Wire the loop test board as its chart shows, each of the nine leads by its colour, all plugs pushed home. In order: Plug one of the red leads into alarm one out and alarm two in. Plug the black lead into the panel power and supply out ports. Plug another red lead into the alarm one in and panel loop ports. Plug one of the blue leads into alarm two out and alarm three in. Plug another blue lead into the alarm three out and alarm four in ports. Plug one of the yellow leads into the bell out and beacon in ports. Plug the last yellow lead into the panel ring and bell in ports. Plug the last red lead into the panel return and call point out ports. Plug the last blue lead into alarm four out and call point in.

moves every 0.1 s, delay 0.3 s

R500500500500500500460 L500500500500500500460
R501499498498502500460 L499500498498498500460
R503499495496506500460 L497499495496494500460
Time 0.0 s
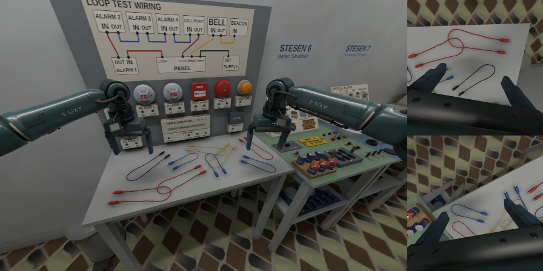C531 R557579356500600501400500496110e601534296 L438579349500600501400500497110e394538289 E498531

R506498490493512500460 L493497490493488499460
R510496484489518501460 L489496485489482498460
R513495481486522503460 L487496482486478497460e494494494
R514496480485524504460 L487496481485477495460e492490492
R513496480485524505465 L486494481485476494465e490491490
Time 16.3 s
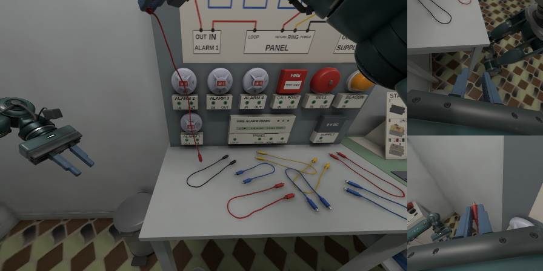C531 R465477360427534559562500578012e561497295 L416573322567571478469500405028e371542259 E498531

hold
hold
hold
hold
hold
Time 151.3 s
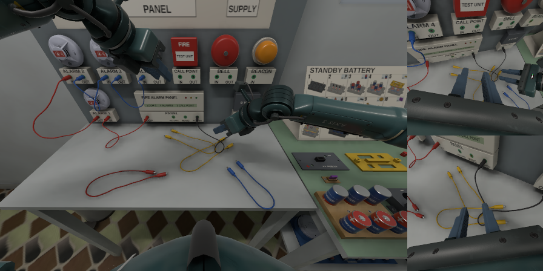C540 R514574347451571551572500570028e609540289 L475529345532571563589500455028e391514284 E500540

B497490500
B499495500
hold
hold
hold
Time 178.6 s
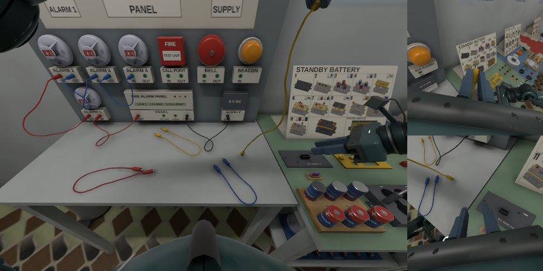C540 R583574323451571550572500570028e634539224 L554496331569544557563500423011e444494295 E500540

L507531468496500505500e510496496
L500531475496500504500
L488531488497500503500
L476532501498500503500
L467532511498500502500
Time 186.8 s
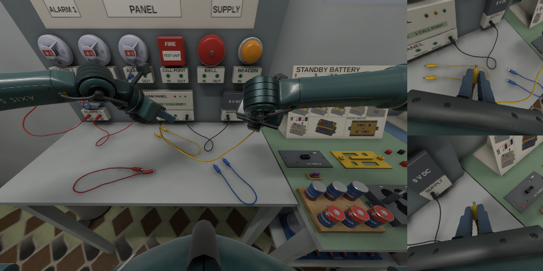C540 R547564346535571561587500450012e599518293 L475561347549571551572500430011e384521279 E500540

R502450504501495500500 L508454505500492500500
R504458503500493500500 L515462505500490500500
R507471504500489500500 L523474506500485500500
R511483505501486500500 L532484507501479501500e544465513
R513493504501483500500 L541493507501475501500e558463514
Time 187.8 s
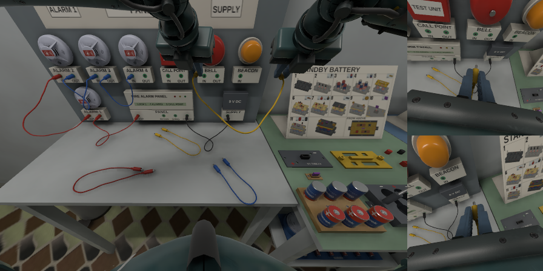C540 R555529350510570571599500487012e612510278 L499529354514571569598500480011e417492288 E500540

R505505522 L517517536
R503508525 L510518535
R501511526 L504516532
R500510522e494501508 L500512525
R500507515 L499508517
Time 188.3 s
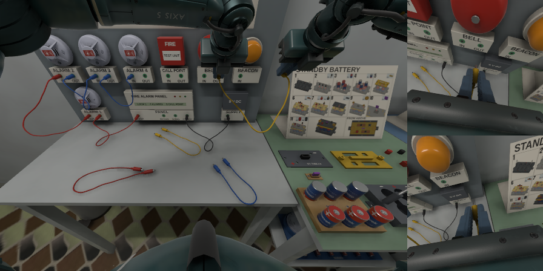C540 R559531359501570571600500499012e616515276 L514536369500571571600500499011e445495296 E500540

R500504508 L499505509
L500502503
hold
hold
hold
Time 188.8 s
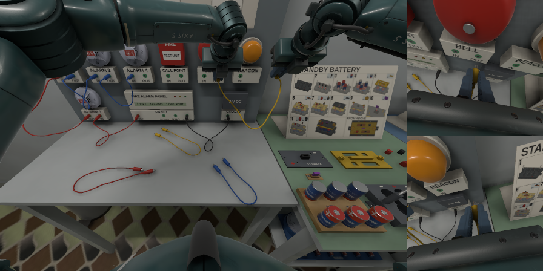C540 R559535368501570571600500499012e613516280 L514542379501570571600500499011e450502300 E500540

L500501504
L500501509
L501502511
L501501511500499500500
L500501510
L500500509
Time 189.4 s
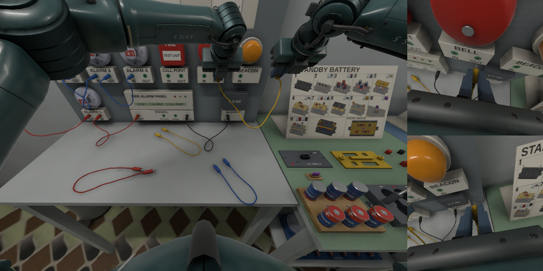C540 R559535368501570571600500499012e613516280 L514542381501570571600500498011e451503300 E500540

L500500508
R500500501 L500500509
L500500511
L500500511
L500500509
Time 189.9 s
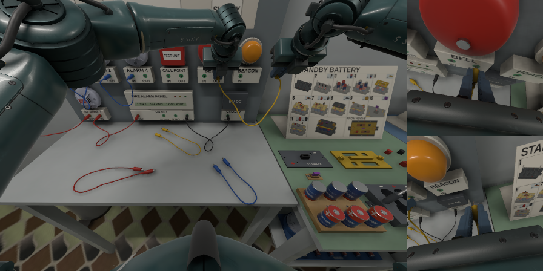C540 R559535368501570571600500499012e613516281 L515542385500571570600500500011e455506301 E500540

hold
hold
L500500504
L500500501502501500517
hold
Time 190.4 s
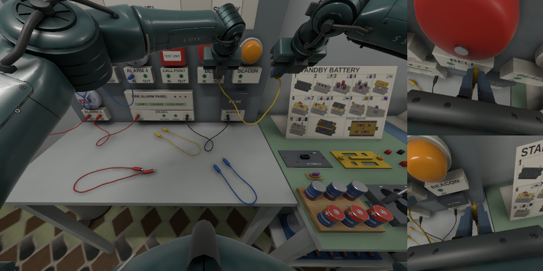C540 R559534368501570572600500499012e613516281 L515542387500572570600500500011e456507302 E500540

hold
hold
L500499499
L500496496
L500492492
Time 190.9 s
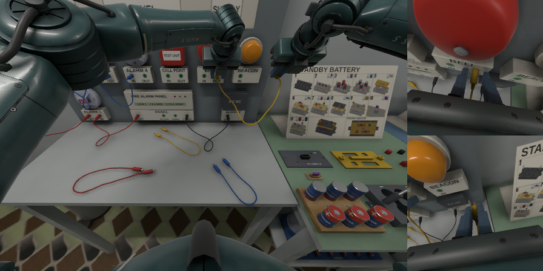C540 R559535368501570571600500499012e613516281 L515542387501570571600500499028e455507301 E500540

L499487485
R499500500 L497483478
R494501501 L491483473e481478489
R486501503 L485485469
R474502506 L477490466499499500500
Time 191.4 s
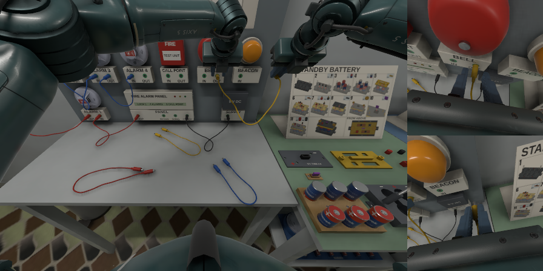C540 R559535368501570571600500499012e613516280 L514538382501570571600500499028e453504300 E500540

R465504508 L471493464
R462505510 L470494465499500500500
R465506513 L473495468
R474509515 L480497476
R484510516e485500510 L487498485
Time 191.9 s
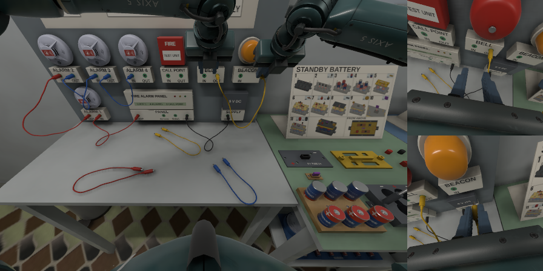C540 R547536371501570571600500499012e606514287 L503531364501570571600500499028e437492293 E500540

R494509513 L494499493
R499505509
R500503505
hold
hold
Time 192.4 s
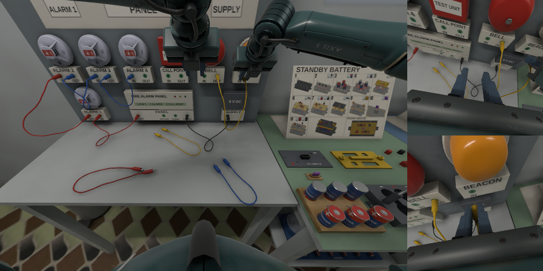C540 R537540379501570571600500499012e595514294 L495530354501570571600500499028e425489288 E500540

hold
hold
R500500504
R500501509
R500501511
R500501511
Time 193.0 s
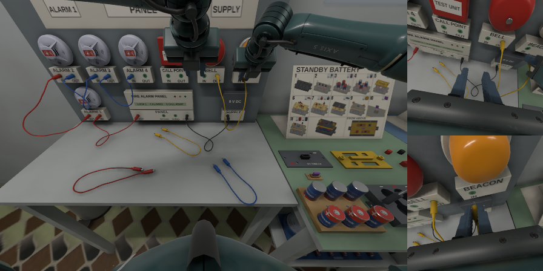C540 R537541380501570571600500499012e594514295 L495530354501571571600500499028e425489288 E500540

R500500510 L500500499
R500500509501500500500
R500500508
R501499509
R501499511
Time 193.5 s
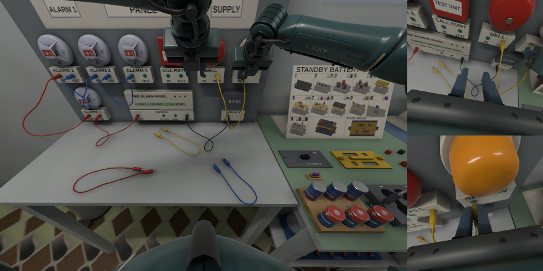C540 R536542385501570571600500499012e591515297 L495530354501571571600500499028e425489288 E500540

R501499511
R501499509
hold
hold
R501499504
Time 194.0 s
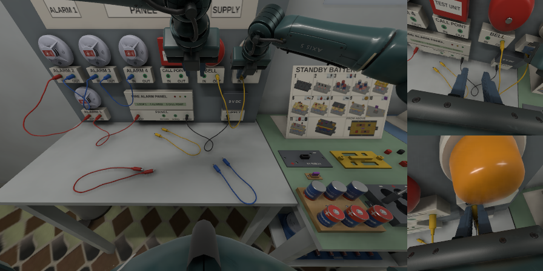C540 R536542388501571571600500499012e589516299 L495530354501571571600500499028e425489288 E500540

R500499501502500501516
hold
R499500501
hold
R498500500 L499501501
R499497497 L495507500
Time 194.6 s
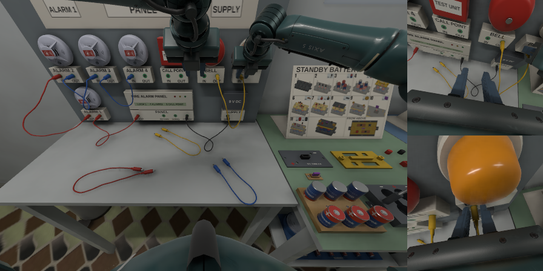C540 R537541388501570571600500499025e590516298 L495530354501571571600500499028e424489288 E500540

R500493492 L490515498
R499487484500499500500 L483526497
R497483479500497500500 L476536496e478510499
R491484477500493500500 L471542495e475512499
R483488478500487500500 L471543495e474516500
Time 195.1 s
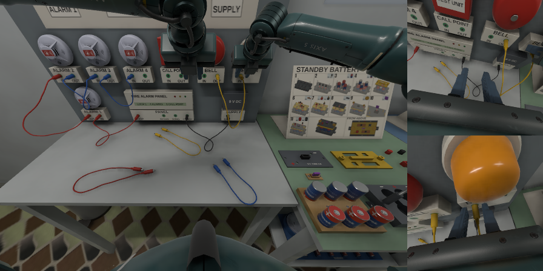C540 R537540386500570572600500499028e591515297 L493533354500571571600500499028e422490288 E500540

R475493479500480500500 L470545495e474519500
R469499479499476500500 L470544495e476519499
R467500479499474500500 L471543495e477520499
R467500480500474500500 L474539496e479520499
R469500481500475500500 L480530497e485516499
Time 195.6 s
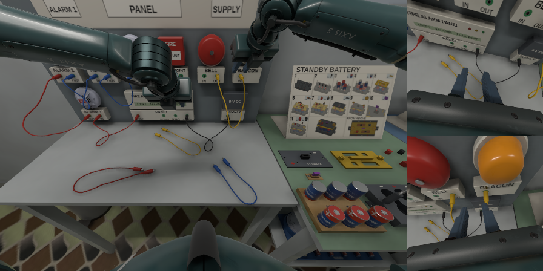C540 R529533374486569571598500519028e596513293 L478555352501571571600500499028e409498288 E500540

R472500482500477500500 L487519497
R479499487500483501500 L494509498
R486500492500489501500
R493500496500494500500
hold
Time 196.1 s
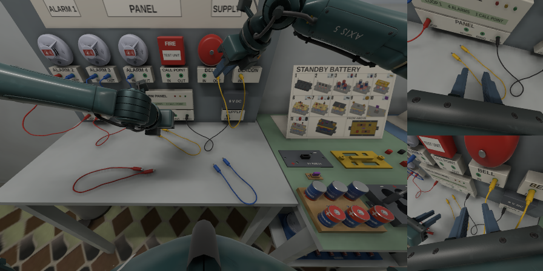C540 R512533363456570556579500562028e597517294 L466573350501571571600500499028e399507287 E500540

hold
hold
B500502500
B500508500
B500516500
B499523500
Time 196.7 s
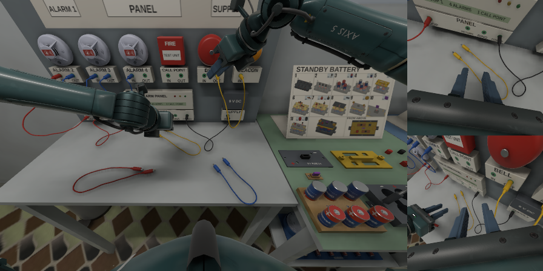C540 R508532361450570551571500570028e596518295 L465574349501571571600500499028e399507287 E500540

B499527500
L499500500 B499530500
B499530499
B499527499
B499522500
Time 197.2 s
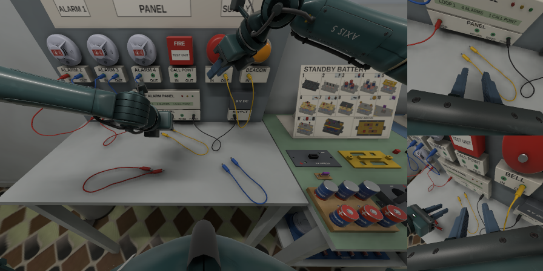C540 R508532361450570551572500570028e596518295 L465574349501571571600500499028e399507287 E500540

B500516500
B500508500
hold
hold
hold
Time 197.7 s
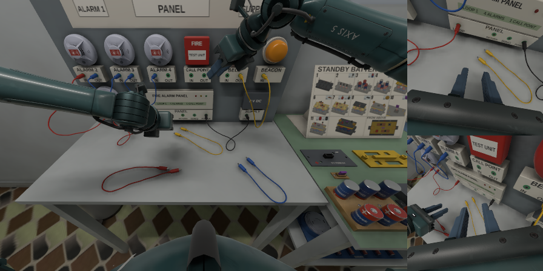C540 R508532361450570551572500570028e596518295 L465574349501571571600500499028e399507287 E500540

hold
R499501500 L499500500
R497506500500499500500 L494500500
R493514501500498500500 L488500500
R487526502500497500500 L482500501
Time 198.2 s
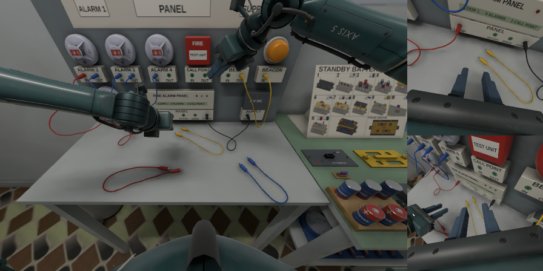C540 R508532361450570551572500570028e596518295 L465574349501571571600500499028e399507287 E500540

R482536503500496500500 L478500502
R480542504500495500500 L481501501e480512488
R479544504500495500500 L486501500e485513492
R478545504500495500500 L492500500
R478545503500495500500
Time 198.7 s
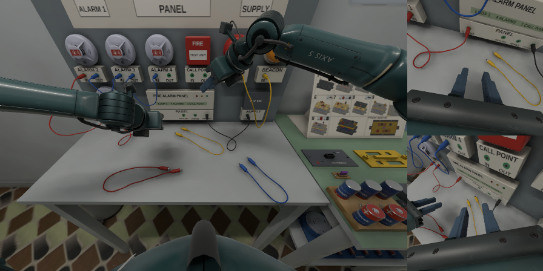C540 R501546362447570548568500574028e594523298 L456574350501571571600500499028e392509283 E500540

R478546503500495500500
R478544504500495500500
R479543503500495500500
R481538503500496500500
R486528502500497500500e487511504
